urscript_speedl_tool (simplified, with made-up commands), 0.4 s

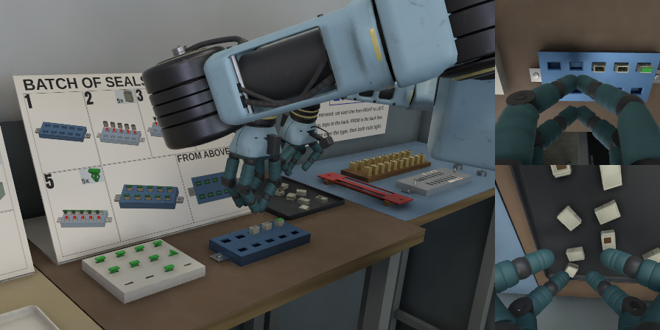R 123 341 1171, -9 97 22, -75 8 -66, 37, tips 19 -26 111, 19 27 111, -19 16 131, -19 -17 131. L 30 308 857, 0 100 -1, 73 1 69, 0, tips 19 5 131, 19 -6 131, -19 -6 130, -19 5 131. Base. Camera 394, 2 27 96, 100 -8 0

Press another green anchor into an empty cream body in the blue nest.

right: speedl(in_tool([-0.049, 0.004, 0.036, 0.02, 0.04, 0.65]), a=5)
right: rq_move(172)
right: set_thumb([0.000, 0.000, 0.000])
right: set_index([0.000, 0.000, 0.000])
right: set_middle([0.000, 0.000, 0.000])
right: set_ring([0.000, 0.000, 0.000])
left: speedl(in_tool([-0.006, 0.094, 0.020, 0.00, 0.00, 0.00]), a=5)
left: rq_move(255)
left: set_thumb([0.000, 0.000, 0.000])
left: set_index([0.000, 0.000, 0.000])
left: set_middle([0.000, 0.000, 0.000])
left: set_ring([0.000, 0.000, 0.000])
set_base([0.000, 0.000, 0.000])
